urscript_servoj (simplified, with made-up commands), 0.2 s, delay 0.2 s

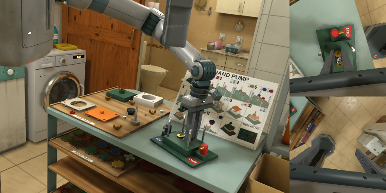R joints 125 58 -98 126 -62 97 -112, 435 -290 496, 0 0 -100, 0 -100 0, 128. L joints 72 43 -100 95 -106 69 8, 595 269 67, 0 0 -100, -74 -67 0, 23. Torso joints 904. Camera 411 -687 530, -1 95 -32, 99 5 11
right: servoj([2.1763, 1.0196, -1.7024, 2.2003, -1.0895, 1.6952, -1.9510])
right: rq_move(0)
left: servoj([1.2646, 0.7544, -1.7438, 1.6566, -1.8480, 1.2107, 0.1401])
left: rq_move(209)
set_torso([0.904])

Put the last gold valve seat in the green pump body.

left: servoj([1.2472, 0.7460, -1.7472, 1.6366, -1.8579, 1.1960, 0.1347])
left: rq_move(216)
